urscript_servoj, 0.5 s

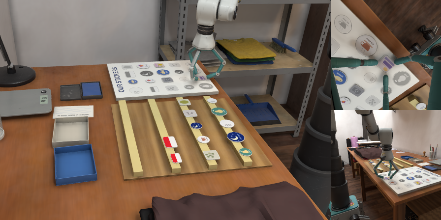R joints 35 86 -83 129 51 -58 -48, 302 -404 1, 0 0 -100, -24 97 0, 47, tips 0 -30 167, 27 16 168, -26 14 167. Torso joints 412. Base. Camera 820 834 636, -26 -83 -50, -96 27 6
servoj([0.6033, 1.4940, -1.4464, 2.2601, 0.8843, -1.0064, -0.8394])
rq_move(186)
set_thumb([0.000, -0.030, 0.167])
set_index([0.027, 0.016, 0.168])
set_middle([-0.026, 0.014, 0.167])
set_torso([0.412])
set_base([0.000, 0.000, 0.0000])

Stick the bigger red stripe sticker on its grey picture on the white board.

servoj([0.6355, 1.4918, -1.4118, 2.3086, 0.9257, -1.0768, -0.8020])
set_thumb([0.000, -0.031, 0.168])
set_middle([-0.026, 0.016, 0.168])
set_base([0.000, 0.000, 0.0003])
